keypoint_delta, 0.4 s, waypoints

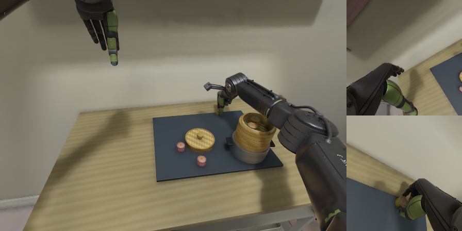R 229 481 675, 0 100 0, 8 0 100, 15, tips 15 26 125, 15 68 126, 6 43 74, -10 40 66, -22 39 59. L -150 131 434, 0 100 0, 26 0 -96, 96, tips 15 12 123, 21 -106 124, 4 -106 125, -13 -107 122, -28 -104 102. Base. Camera 519, 0 61 79, 100 0 0

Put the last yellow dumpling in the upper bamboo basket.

R501493500500499514498499485t501514496i502486496m500500497r500500497l501500498 L500500500 B500500500
